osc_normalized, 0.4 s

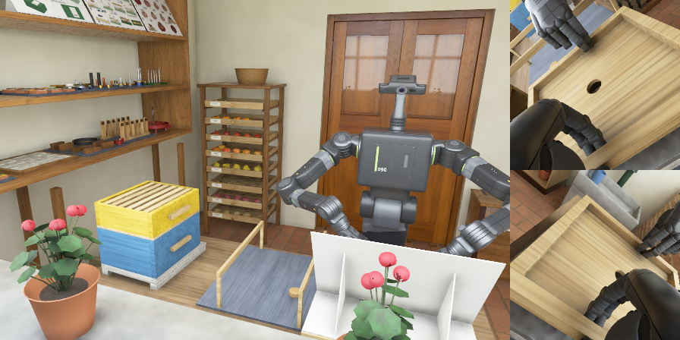R 429 -97 107, 0 0 -100, -2 100 0, 12, tips 14 31 124, 22 58 125, 8 58 124, -10 40 60, -21 40 55. L 487 146 107, 0 0 -100, -1 100 0, 12, tips 15 -33 124, 24 -60 126, 7 -60 125, -10 -40 61, -21 -40 55. Base. Camera 1676 -35 785, -90 -33 -27, -35 94 1

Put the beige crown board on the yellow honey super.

[-0.008, 0.002, 0.443, 0.000, 0.000, 0.000, 1.00, 0.000, 0.000, 0.000, 0.000, 0.000, 0.000, 0.001, -0.009, -0.003, 0.001, 0.010, -0.015, -0.006, 0.005, -0.019, -0.004, 0.001, 0.444, 0.000, 0.000, 0.000, 1.00, 0.000, 0.000, 0.000, 0.000, 0.000, 0.000, 0.000, 0.000, 0.000, 0.001, -0.005, -0.016, -0.001, -0.007, -0.012, 0.000, 0.000, 0.000]
